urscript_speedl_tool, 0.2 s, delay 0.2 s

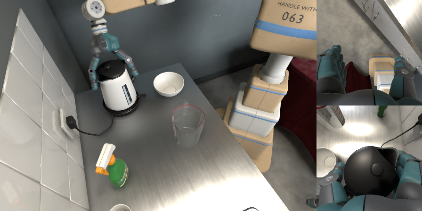R -227 546 610, 16 87 -46, -95 0 -32, 152, tips 0 -90 180, 43 87 184, 14 87 184, -14 87 184, -43 87 184. L 533 684 95, 0 100 0, -91 0 41, 156, tips 0 97 180, 43 -93 183, 14 -93 183, -14 -93 183, -43 -93 183. Camera 719, -5 78 63, 100 7 0

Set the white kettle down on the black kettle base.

speedl(in_tool([0.001, -0.002, -0.111, 0.00, 0.00, 0.00]), a=5) # right
rq_move(0) # right
set_thumb([0.000, -0.007, -0.005]) # right
set_index([0.000, 0.000, 0.000]) # right
set_middle([0.000, 0.000, 0.000]) # right
set_ring([0.000, 0.000, 0.000]) # right
set_little([0.000, 0.000, 0.000]) # right
speedl(in_tool([0.000, 0.000, 0.000, 0.00, 0.00, 0.00]), a=5) # left
rq_move(0) # left
set_thumb([0.000, 0.000, 0.000]) # left
set_index([0.000, 0.000, 0.000]) # left
set_middle([0.000, 0.000, 0.000]) # left
set_ring([0.000, 0.000, 0.000]) # left
set_little([0.000, 0.000, 0.000]) # left
